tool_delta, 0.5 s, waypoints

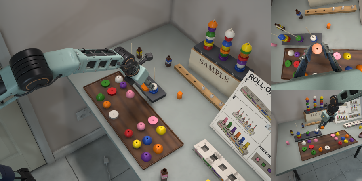R 41 955 887, 33 87 37, 75 0 -66, 40. Camera 1091, 0 75 66, 100 1 0

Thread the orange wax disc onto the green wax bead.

R596428465490500515499
